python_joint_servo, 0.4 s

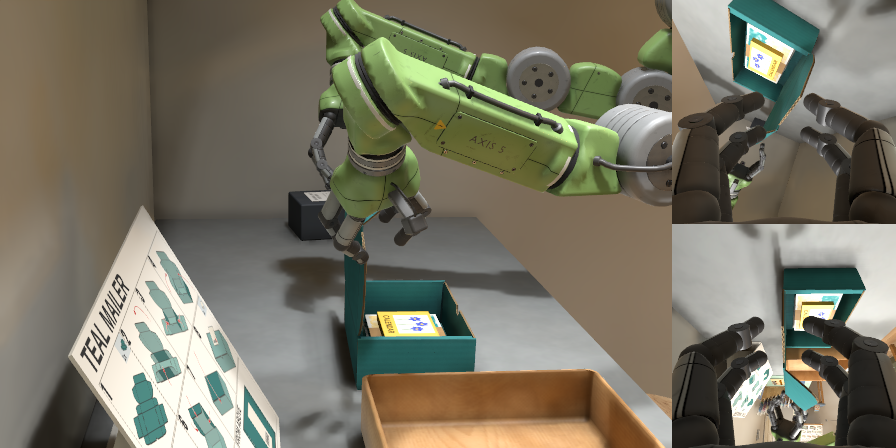R joints 15 20 67 23 92 -147 -121, 604 -207 216, 5 50 -87, -100 4 -3, 35, tips 19 -25 147, 18 25 147, -18 25 147, -18 -25 147. L joints 10 32 42 36 116 -161 -78, 612 134 222, -9 -65 -75, 91 25 -33, 35, tips 18 25 147, 18 -26 147, -18 -26 146, -18 25 147. Torso joints 706. Base. Camera 767 1185 517, -10 -96 -26, -99 10 2
right.servo_j([0.259, 0.349, 1.175, 0.408, 1.604, -2.569, -2.119])
right.gripper.move(0.035)
right.move_thumb(0.019, -0.025, 0.147)
right.move_index(0.018, 0.025, 0.147)
right.move_middle(-0.018, 0.025, 0.147)
right.move_ring(-0.018, -0.025, 0.147)
left.servo_j([0.181, 0.566, 0.731, 0.636, 2.029, -2.809, -1.362])
left.gripper.move(0.035)
left.move_thumb(0.018, 0.025, 0.147)
left.move_index(0.018, -0.026, 0.147)
left.move_middle(-0.018, -0.026, 0.146)
left.move_ring(-0.018, 0.025, 0.147)
torso.move(0.706)
base.move(0.000, 0.000, 0.000)

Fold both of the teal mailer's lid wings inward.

right.servo_j([0.258, 0.348, 1.173, 0.414, 1.599, -2.564, -2.120])
right.move_middle(-0.018, 0.026, 0.147)
right.move_ring(-0.018, -0.026, 0.147)
left.servo_j([0.121, 0.544, 0.629, 0.913, 1.916, -2.871, -1.699])
left.move_index(0.018, -0.026, 0.146)
left.move_ring(-0.018, 0.026, 0.147)
